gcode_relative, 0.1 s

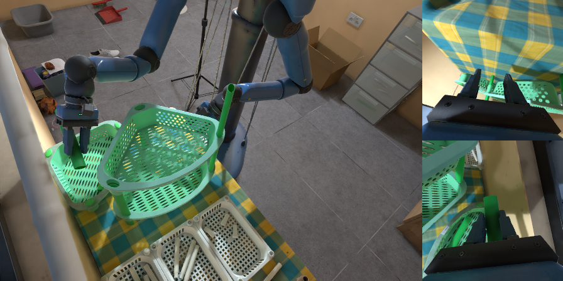R 724 35 274, 53 38 -76, 84 -15 52, 31. L 310 106 83, 61 -28 -74, 28 95 -13, 50. Base. Camera 805 532 922, -49 -32 -81, -68 72 13

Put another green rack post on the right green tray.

T1 G91 G1 X0.0 Y10.2 Z20.9 A-5.5 B-3.4 C6.3 S28.9
